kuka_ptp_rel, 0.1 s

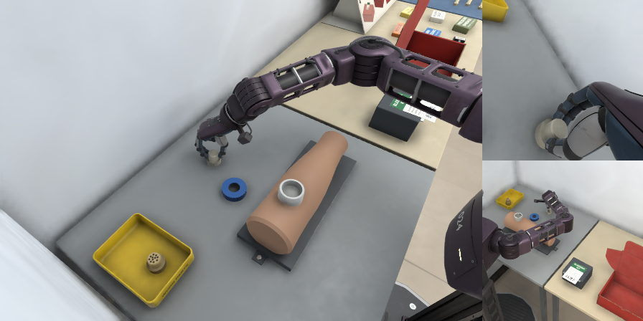R joints 85 34 -93 83 63 -53 42, 619 -87 810, 0 0 -100, 95 30 0, 22, tips 13 20 104, 20 55 105, 6 54 105, -8 34 56, -18 33 50. Torso joints 537. Camera 338 332 1368, 28 -59 -76, -90 -43 0

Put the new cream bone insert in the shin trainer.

PTP_REL {A1 0.82, A2 0.26, A3 0.42, A4 0.69, A5 0.62, A6 -1.01, A7 -0.09}
GRIP(5.2)
SET_thumb({thumb_x 0.1, thumb_y 1.1, thumb_z -0.6})
SET_middle({middle_x -0.5, middle_y -1.5, middle_z -1.1})
